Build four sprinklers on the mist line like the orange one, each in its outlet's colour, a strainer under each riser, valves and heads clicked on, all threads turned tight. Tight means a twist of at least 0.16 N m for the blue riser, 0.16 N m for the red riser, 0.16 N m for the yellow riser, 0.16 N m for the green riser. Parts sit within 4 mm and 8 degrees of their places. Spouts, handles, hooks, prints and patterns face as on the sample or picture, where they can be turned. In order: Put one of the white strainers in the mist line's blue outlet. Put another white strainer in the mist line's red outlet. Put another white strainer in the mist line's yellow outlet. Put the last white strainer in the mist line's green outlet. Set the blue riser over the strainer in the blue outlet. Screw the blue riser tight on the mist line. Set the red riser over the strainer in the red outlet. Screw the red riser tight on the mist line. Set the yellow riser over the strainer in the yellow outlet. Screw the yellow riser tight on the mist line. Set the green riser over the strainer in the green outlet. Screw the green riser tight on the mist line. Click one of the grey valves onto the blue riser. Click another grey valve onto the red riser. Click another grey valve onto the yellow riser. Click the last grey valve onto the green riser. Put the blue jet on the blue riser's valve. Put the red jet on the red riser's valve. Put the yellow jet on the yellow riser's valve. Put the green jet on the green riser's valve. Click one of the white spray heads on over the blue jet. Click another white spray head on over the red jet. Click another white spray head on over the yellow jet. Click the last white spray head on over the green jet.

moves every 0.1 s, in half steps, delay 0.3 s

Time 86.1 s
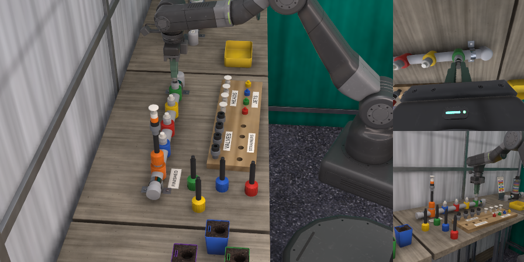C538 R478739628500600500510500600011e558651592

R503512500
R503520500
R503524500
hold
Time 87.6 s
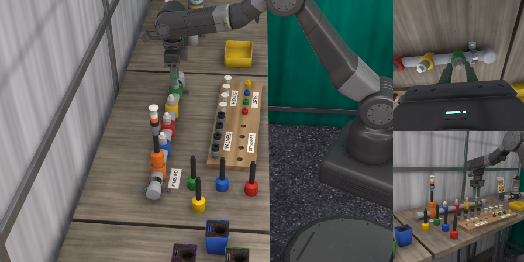C538 R478745628500600500510500600030e557653593

R510458474
R524470433
R535482405
R538486395
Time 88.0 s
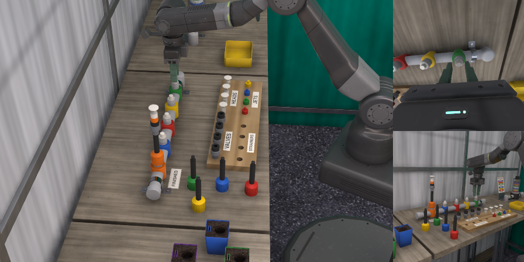C538 R478740627500600500510500600030e558651592

R538488395
R538488395
R539488394
R539488394
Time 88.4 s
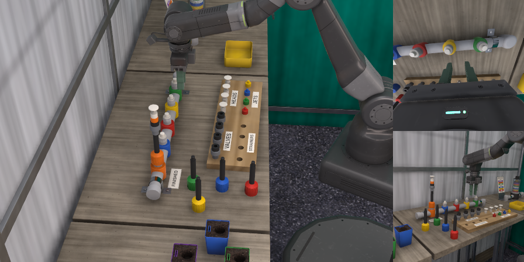C538 R485737607500600500510500600030e566644583

R538488395
R538488395
R538488395
R538488395
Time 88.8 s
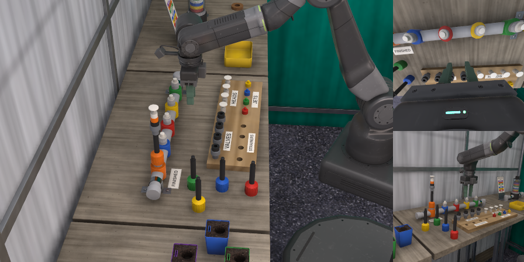C538 R493734584500600500510500600030e575637574

R538488395
R538490395
R538492395
R538496395
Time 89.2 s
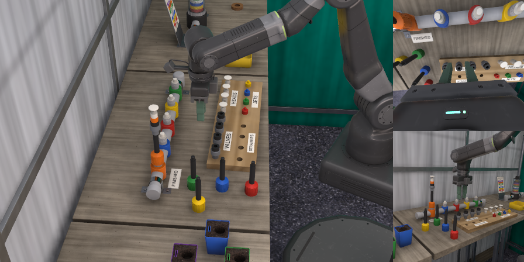C538 R500732561500600500510500600030e583634565

R537502401
R535508408
R529510422
R520510447
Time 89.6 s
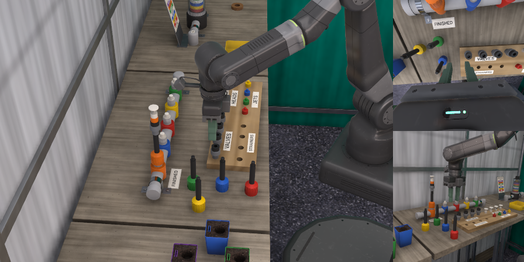C538 R508731538500600501510499600030e589632558

R511506471
hold
hold
hold
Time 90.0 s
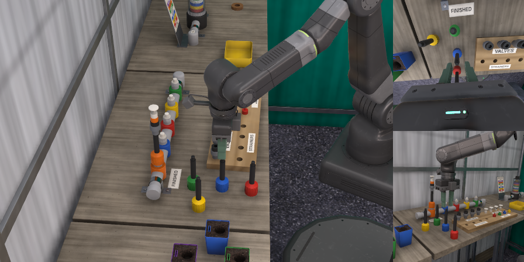C538 R513734523500600500510500600030e591633552

R501500502
R501504502
R501524502
R502544503
R502552503
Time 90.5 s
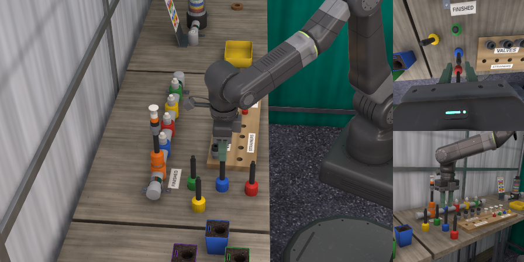C538 R513734522500600500510500600030e591633551

R502546503
R501528502
hold
hold
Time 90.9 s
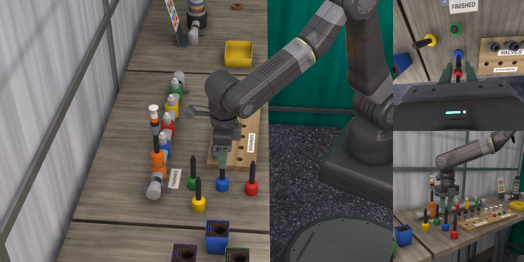C538 R513742523500600500510500600030e588634550

hold
R501498502500500500478
hold
hold
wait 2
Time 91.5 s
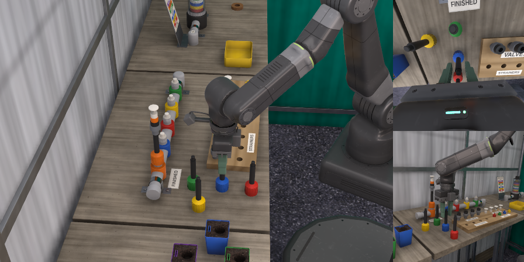C538 R513745523500600500510500600030e586635549

hold
R501490502500494500500
R501474502500482500500
R492456509500472500500
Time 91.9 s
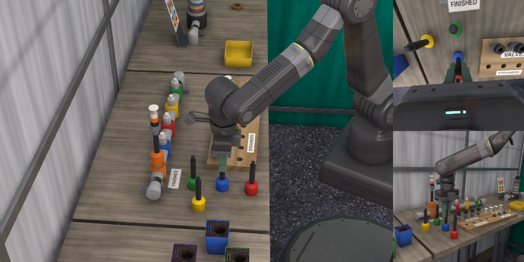C538 R513745523500600500510500600014e586635549

R473442524500466500500
R455444540500462500500
R441454551500462500500
R434462556500462500500
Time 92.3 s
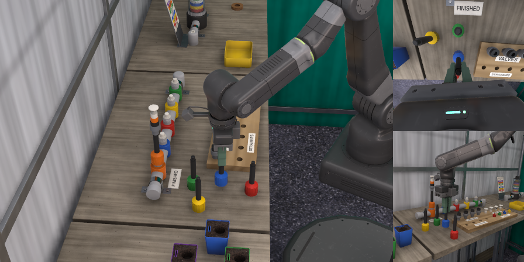C538 R512739524500600500495500600014e588634550

R433464557500462500500
R433464557501460502500
R431466558501460502500
R431470558498462501500
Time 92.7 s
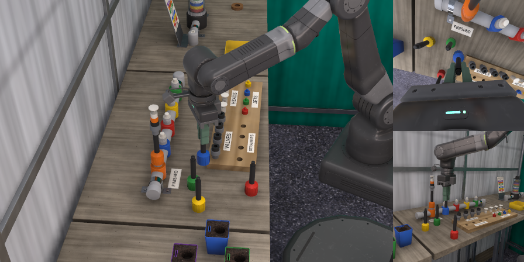C538 R499729535501600500466500594014e583635554

R431474558498462501500
R437482553501462502500
R447492546501462502500
R460500536500466500500
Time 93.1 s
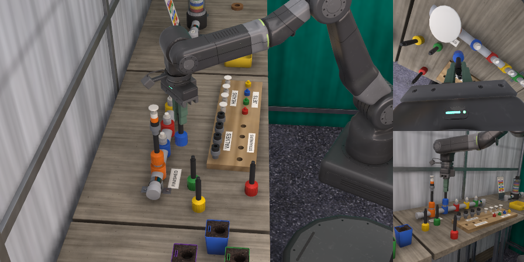C538 R483722547501600499441501580014e574640558

R476504524500474500500
R487504513501486502500
hold
hold
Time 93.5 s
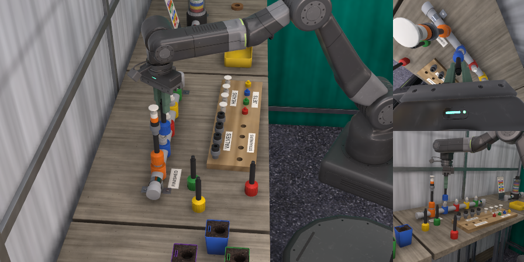C538 R472721556501600500422501562014e564646560

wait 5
R503502500
R503506500
R503510500
R504512502
